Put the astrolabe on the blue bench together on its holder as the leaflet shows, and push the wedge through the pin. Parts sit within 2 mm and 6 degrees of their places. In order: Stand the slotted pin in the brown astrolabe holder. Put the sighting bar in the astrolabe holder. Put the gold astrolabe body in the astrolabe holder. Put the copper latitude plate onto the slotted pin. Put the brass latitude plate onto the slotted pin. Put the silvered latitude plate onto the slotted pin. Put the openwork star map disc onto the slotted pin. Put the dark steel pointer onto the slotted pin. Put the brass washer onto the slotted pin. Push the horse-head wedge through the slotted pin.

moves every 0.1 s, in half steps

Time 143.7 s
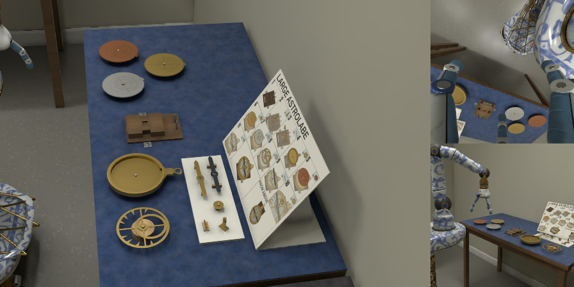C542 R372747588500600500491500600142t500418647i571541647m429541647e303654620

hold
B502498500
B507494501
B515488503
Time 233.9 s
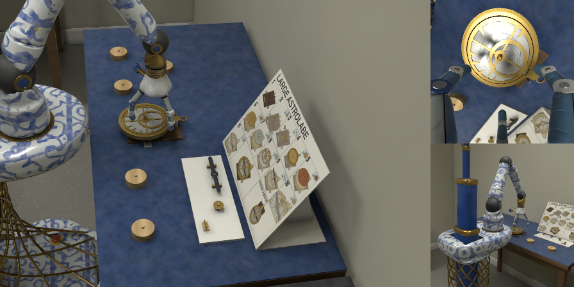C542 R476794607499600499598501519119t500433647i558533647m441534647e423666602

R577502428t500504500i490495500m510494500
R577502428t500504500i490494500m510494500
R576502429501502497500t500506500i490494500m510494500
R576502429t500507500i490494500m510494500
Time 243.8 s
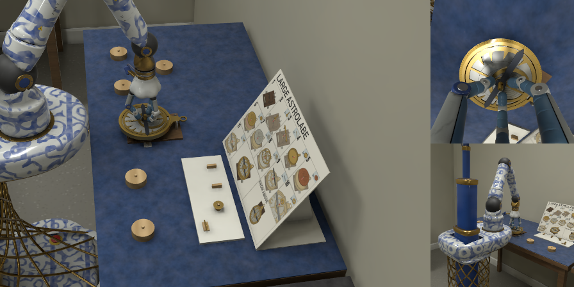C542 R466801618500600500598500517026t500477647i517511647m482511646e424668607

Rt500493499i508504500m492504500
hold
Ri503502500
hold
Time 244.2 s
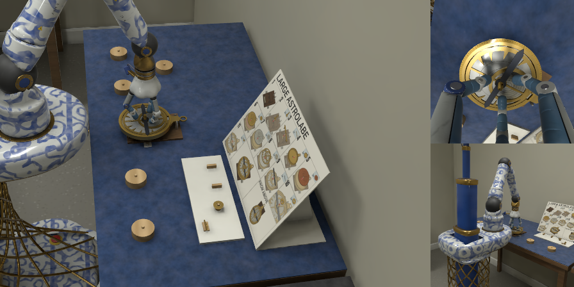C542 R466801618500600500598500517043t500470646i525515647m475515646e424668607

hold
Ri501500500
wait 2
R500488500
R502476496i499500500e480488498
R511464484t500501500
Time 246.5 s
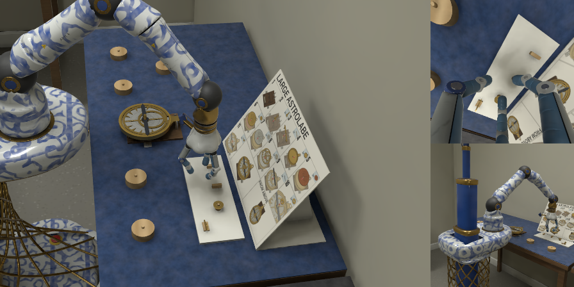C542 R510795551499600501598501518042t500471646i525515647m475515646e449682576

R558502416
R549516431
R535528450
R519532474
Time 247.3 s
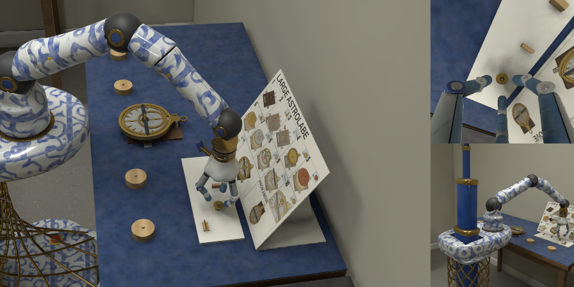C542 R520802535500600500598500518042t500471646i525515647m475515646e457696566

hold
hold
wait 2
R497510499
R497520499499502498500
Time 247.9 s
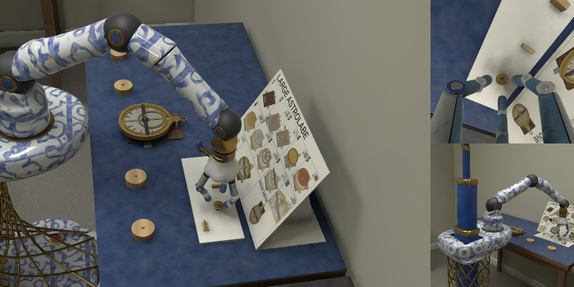C542 R520803535500600500598500518042t500471646i525515647m475515646e457696566

R499528498
R500528500
R500528500
R500522500
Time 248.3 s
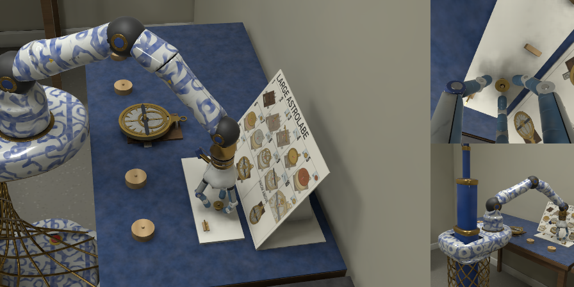C542 R520809535500600500598500517042t500471646i525515647m475515646e459698566

R500512500
hold
hold
Rt500502500i497498500m502499500
Rt500508500i496497500m507496500
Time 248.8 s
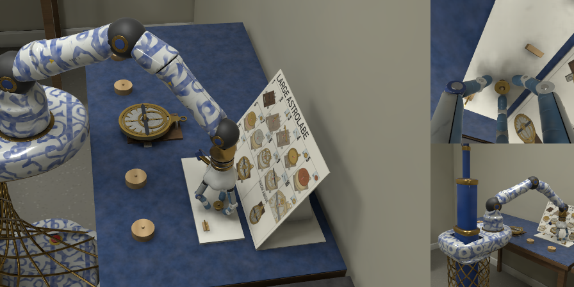C542 R520810535501600500598499517040t500472646i524514647m475514646e459699565

Rt500510500i495497500m509495500
Rt500504500i495497500m504498500
Rt500504500i495497500m504497500
Rt500501500i498499499m502499499
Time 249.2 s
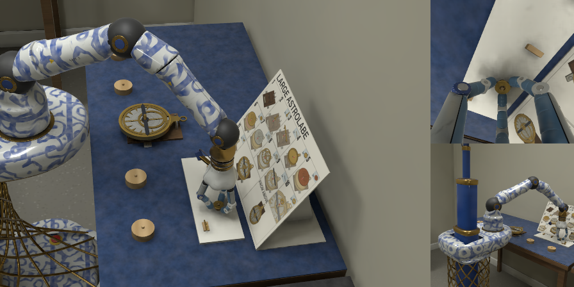C542 R520810535501600500598499517026t500479647i518511647m482510647e459699565

Rt500503499i497498498m504498498
Rt500504499i496498498m505498498
Rm504498499
Rt500503499m503498499
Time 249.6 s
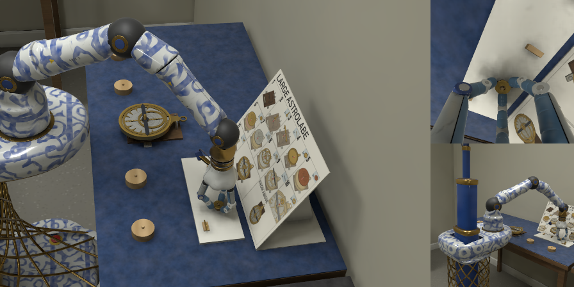C542 R520810535501600500598499517025t500481647i518511646m483510646e459699565

hold
hold
R500492500
R500484500
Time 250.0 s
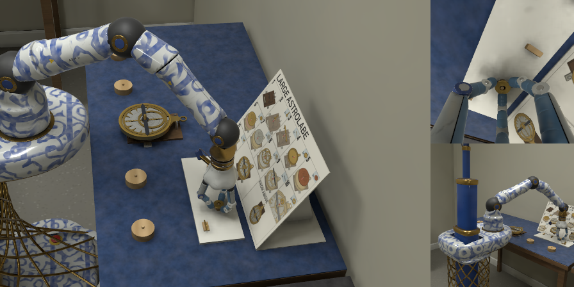C542 R520809535501600500598499517025t500481646i518511646m483510646e459699565

R500472500
R500464500
R500464500e493484511
R500472500
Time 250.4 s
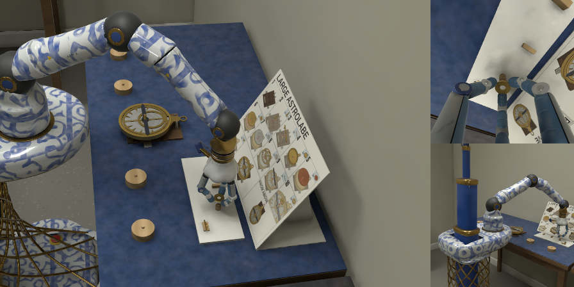C542 R520802535501600500598499518025t500480646i518511646m483510646e457696567

R500484500
R500492500
R500498500
hold
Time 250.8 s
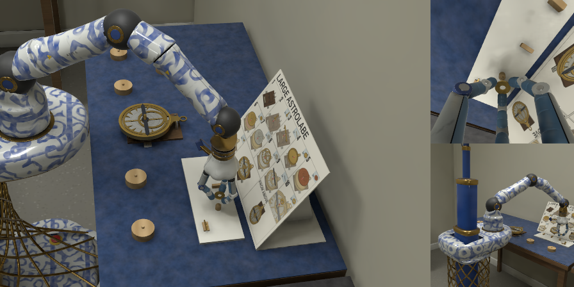C542 R520801535501600500598499517025t500480646i518511646m483510646e457695567

R498500501
R494494509t500503499i498497499m504498499
R485488521
R471480540
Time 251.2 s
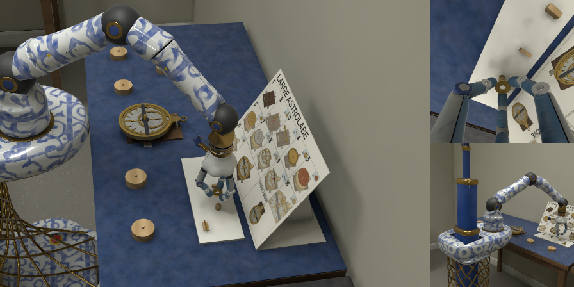C542 R518799538501600500598499517025t500480647i519510646m483510647e456693569

R458476557
R447478574
R442486584
R438492589
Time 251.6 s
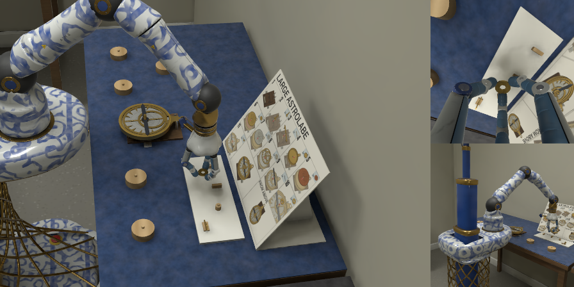C542 R508796554501600499598499517024t500480647i519510646m483510647e448682577

R436496590i497499499
R436498590502500503500
R436500590
R436500590
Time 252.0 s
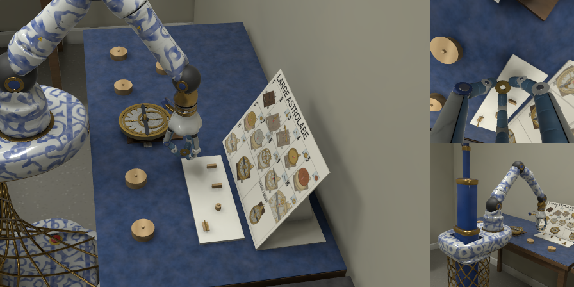C542 R495795573501600500598499517024t500480647i519511647m483510647e440674586

R436500590
R436498590
R438498589
R438500589
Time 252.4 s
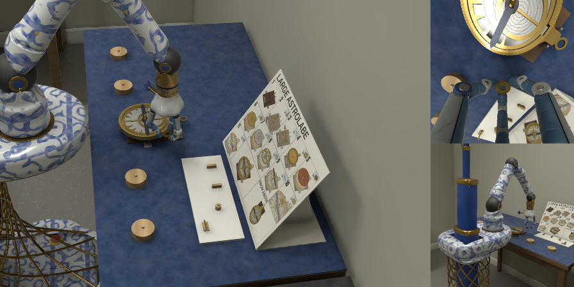C542 R482795592501600500598500517024t500481647i519511647m483510647e431668594

R438500589
R436498590
R439498588
R449504572
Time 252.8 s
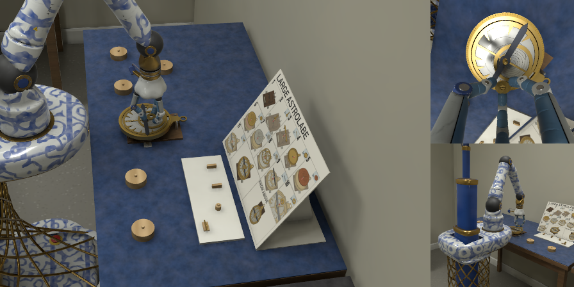C542 R469795611500600499598500517024t500481647i519511647m483510647e422665601

R461508555
R477514531
R491518515e505510518
R498512504
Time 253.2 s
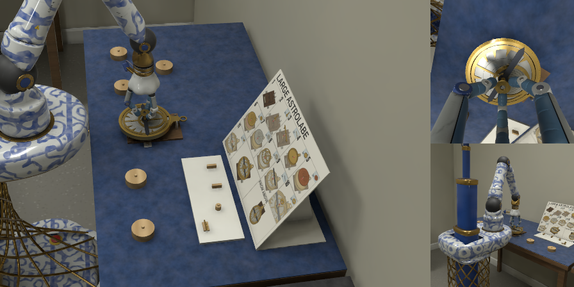C542 R465798617500600500598500517024t500481647i519511647m483510647e421666606

R498504501
hold
hold
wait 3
R502504499
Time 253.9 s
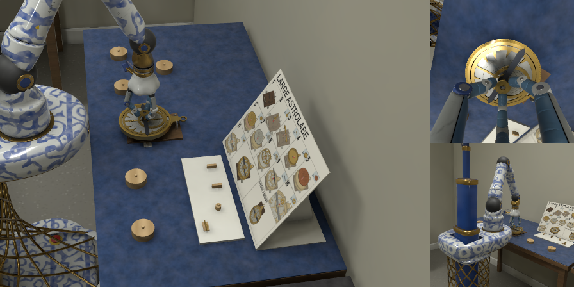C542 R465798617500600500598500517024t500481647i519511647m483510647e421666606

R503506501
R503508501
R500510500
R499512498
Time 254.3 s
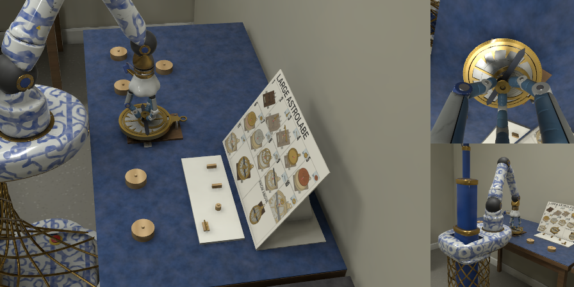C542 R465800617500600500598500517024t500481647i519511647m483510647e422667607

R500512500
hold
R500502500
hold
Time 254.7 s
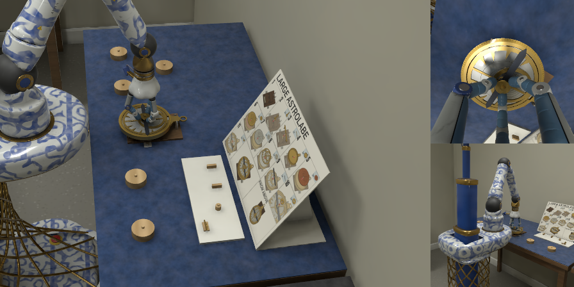C542 R465802617500600500598500517024t500480647i519511647m483510647e423668607

hold
Rt500501499i498499499m502499499
Rt500499500i499500500m500499500
Ri501500500m499500500
Rt500499500i502501500m498501500
Rt500498500i503501500m498502500
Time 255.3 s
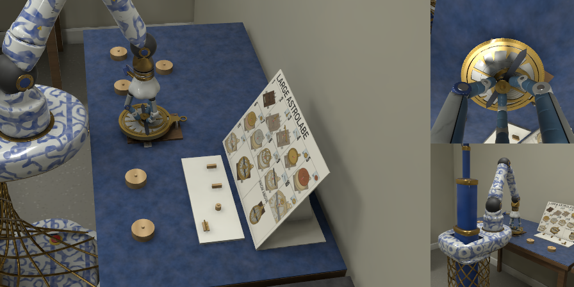C542 R465802617500600500598500517027t500479647i520511647m482511647e423668607

Rt500497500i503502500m497502500
Rt500493500i506504500m493504500
Ri504503500
hold
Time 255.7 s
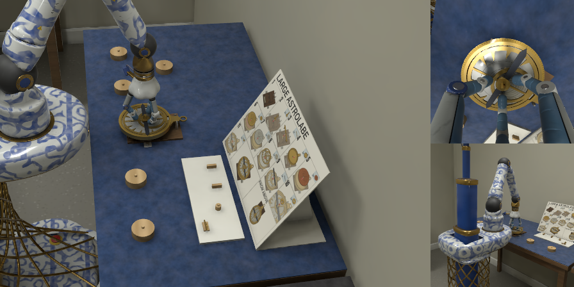C542 R465802617500600500598500517040t500472647i525514647m476514647e423668607

Rt500498500
hold
hold
R500488500
R501474497t500503500i497498500m502498500
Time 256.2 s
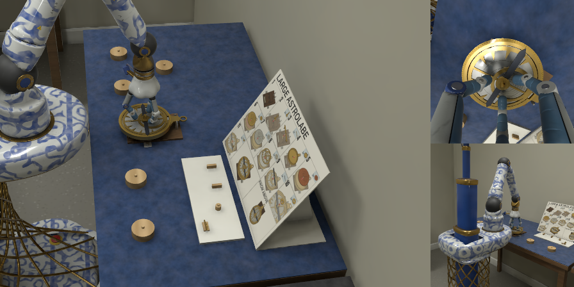C542 R465800617500600500598500517042t500471647i525515647m475515647e423668607

R508462483t500505500i495497500m504497500
R517460463t500505500m504497500
R532472438t500504500i496498500m505497500
R542490417t500508497i491494496m510495496
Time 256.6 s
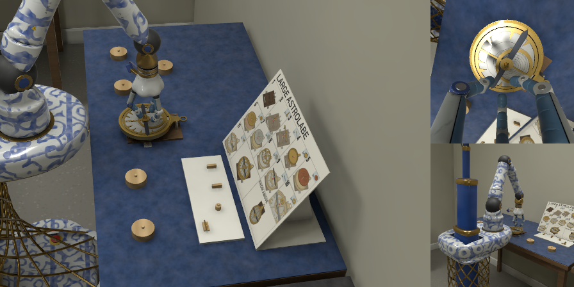C542 R470793607500600500598500517030t500477647i520512647m480511647e420664601

R547500406t500502500i498499500m502499500
R548502404
R548502404
R548502404
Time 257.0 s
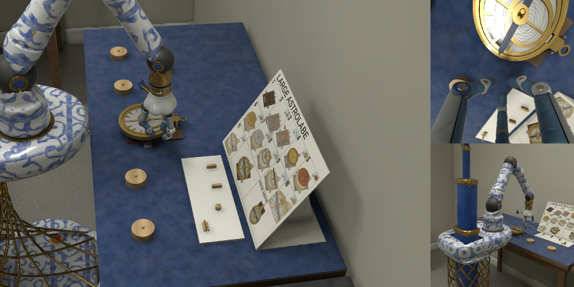C542 R480794587500600500598500518027t500479647i518511647m482511647e427666593

R548502404
R548500404
R548502404
R548502404
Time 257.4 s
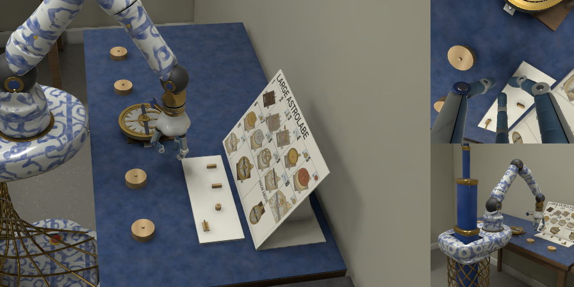C542 R489794567499600500598501518027t500479647i518511647m481511647e435670584

R548502404
R547500406
R547500406
R548500404499502498500
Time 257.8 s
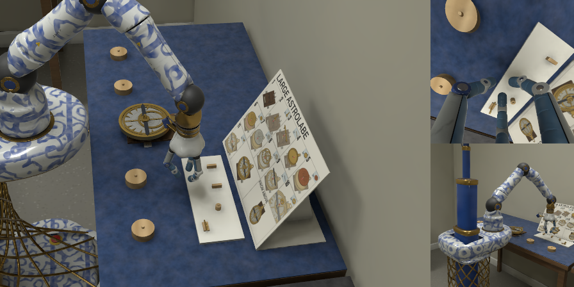C542 R499795547499600501598501517027t500479647i518511647m481511647e443676575

R550502402
R548502404e535544459
R548502404e534548457
R547502409e531550452
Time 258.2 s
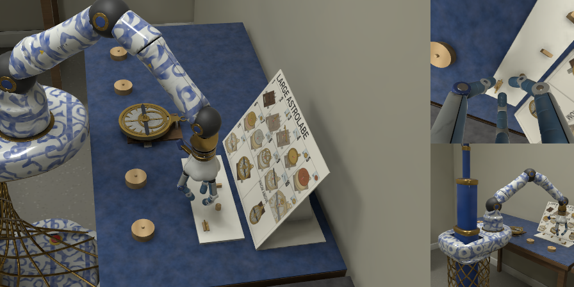C542 R509795526499600501599501517027t500479647i518511647m481511647e450686565

R539514423
R529526444
R516532469
R506528487
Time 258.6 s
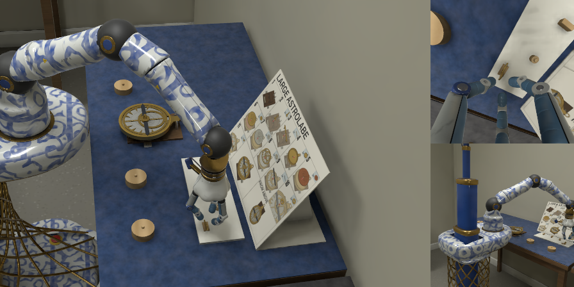C542 R513801516499600501599500517027t500479647i518511647m481511647e455695557

R502516499
hold
hold
R500500500
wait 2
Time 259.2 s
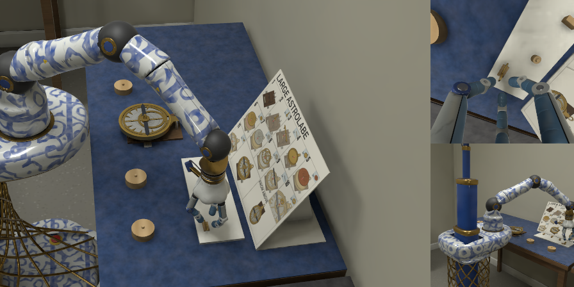C542 R513802516500600500599500517027t500479647i518511647m481511647e456696557

hold
R499508498498498501500
R497518499
R497526499
R499528498
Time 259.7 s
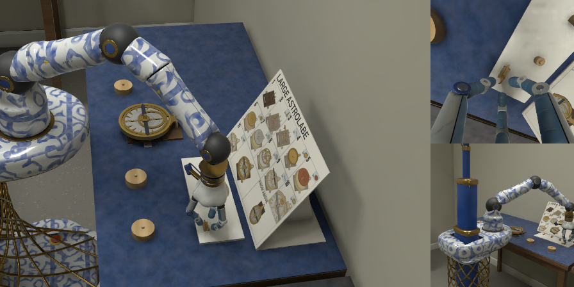C542 R513805516500600500598501518027t500479647i518511647m481511647e456698556

R500526500
R500522500
R500512500
hold
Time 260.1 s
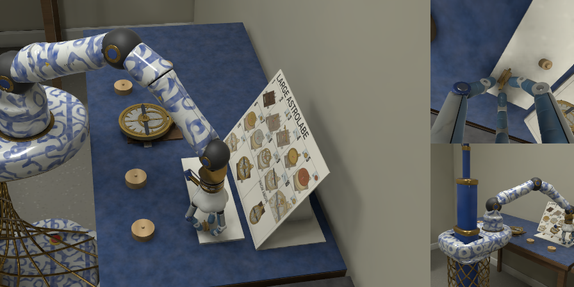C542 R513810516500600500598500518027t500479647i518511647m481511647e458701556

hold
Rt500505500i496497500m504497500
hold
Rt500505500i495497500m505497500
Rt500505500i495497500m505498500
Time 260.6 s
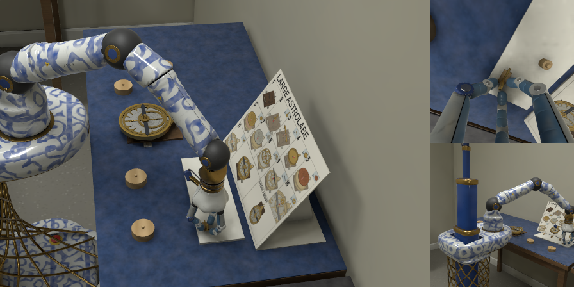C542 R513810516500600500598500518018t500483647i515508647m485508647e458701556

R500500500500498500500t500505500i495498500m505498500
Rt500505500i495497500m505497500
Rt500505500i495497500m505497500
Rt500505500i495497500m505497500
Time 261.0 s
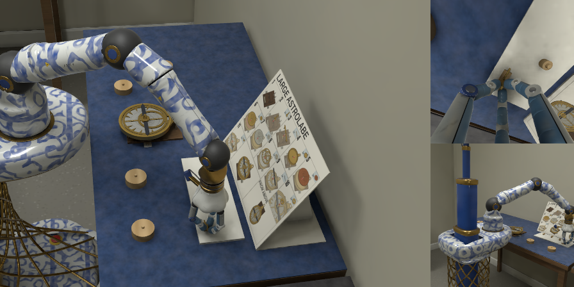C542 R513810516500600500598500518007t500489647i510506647m490506647e458701556

Rt500501499i498499499m502499499
Rt500504497i495496496m505496496
Rt500508495i492494493m508494493
Rt500510495i491493494m509493494
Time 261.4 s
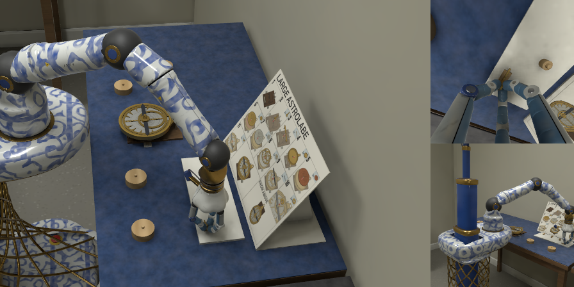C542 R513810516500600500598500518002t500489646i507505646m493505646e458701556

Rm507494495
Ri493494496
hold
Rm506494496
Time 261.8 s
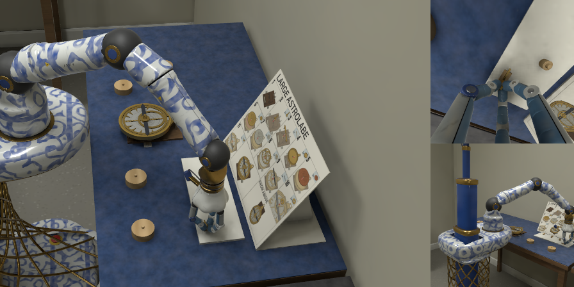C542 R513810516500600500598500518001t500490646i506504646m494505645e458701556

hold
hold
R500492500i494493495m506493496
R500484500
R498472501
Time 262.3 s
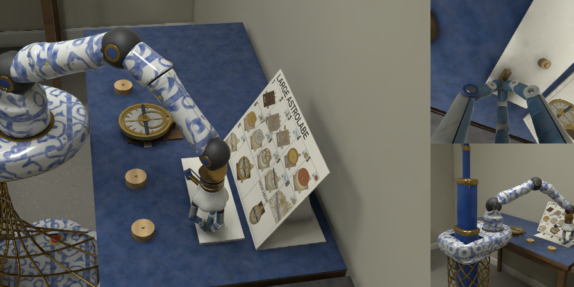C542 R513808516500600500598500518001t500490646i506504645m493504645e457700556

R498464501
R500464500
R500470500
R500484500
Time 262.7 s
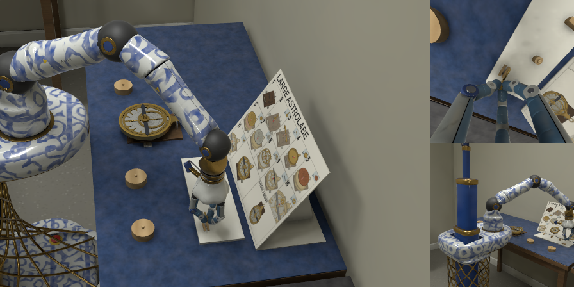C542 R513801516500600500598500518001t500490646i506504645m494504645e455696557

R500494500i495492496m505493496
hold
hold
R496494509
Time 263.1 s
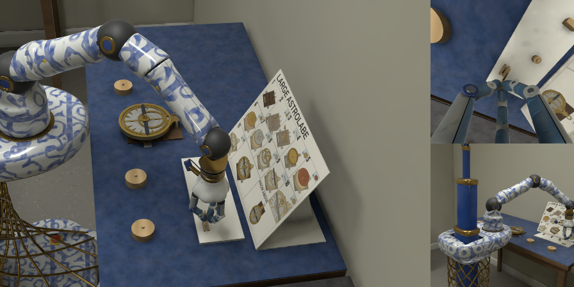C542 R513801516500600500598500518001t500489646i506504646m493504645e455696557

R489488521
R480478539
R470472557501500502500
R461474574t500510495i496493496m504493497
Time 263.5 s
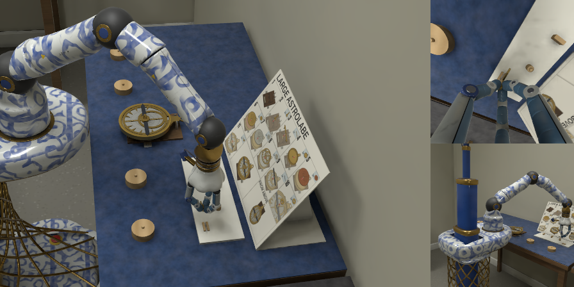C542 R509797523500600500598500519001t500489646i506504646m493504645e452689562

R457482582
R452490589500500504500
R450496593
R451498595
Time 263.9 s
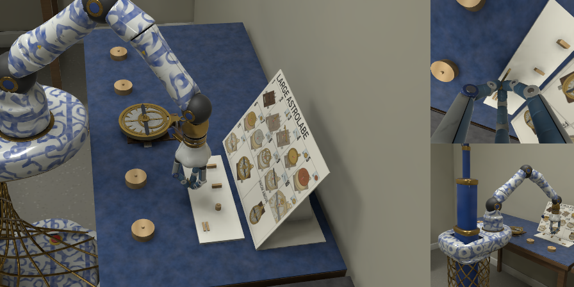C542 R500794542498600499598502519001t500490646i506504645m493504646e445678572

R453500594502500503500
R451500595
R450500593502500503500
R450500593e467478549
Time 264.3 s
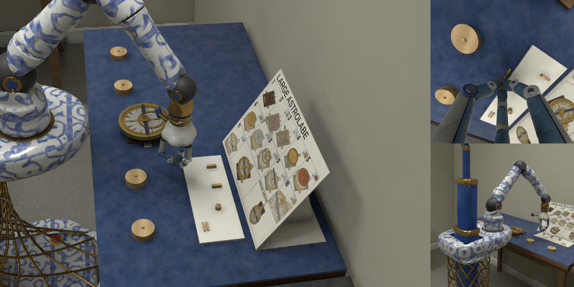C542 R490794561497600500598503518001t500489646i507504645m493504646e438672581

R453500594500500504500e469482548
R453500594e467482542
R453498594e467482537
R452498592502500503500e469484536
